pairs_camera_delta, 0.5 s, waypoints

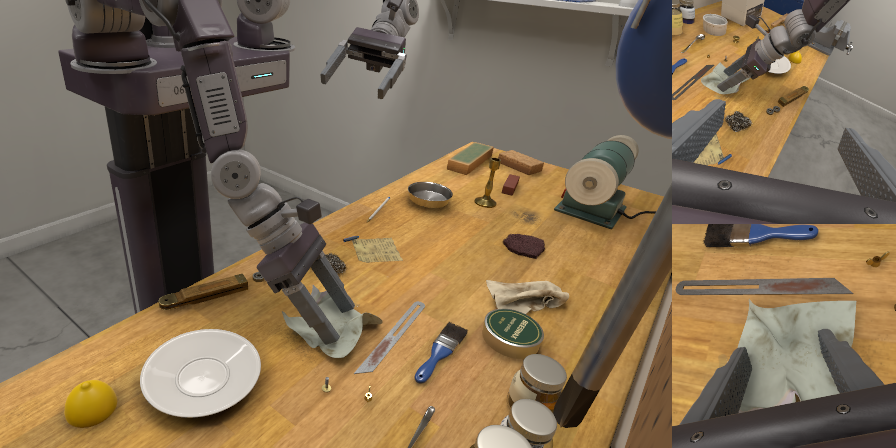R 1 143 720, 53 82 23, -32 45 -84, 66. L 34 -277 935, -42 75 -50, -91 -32 28, 110. Camera 1395, 6 -87 -49

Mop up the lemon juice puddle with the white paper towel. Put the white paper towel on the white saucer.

R: position x=+5 y=-3 z=+7 grip=+1 | L: position x=+0 y=+0 z=+0
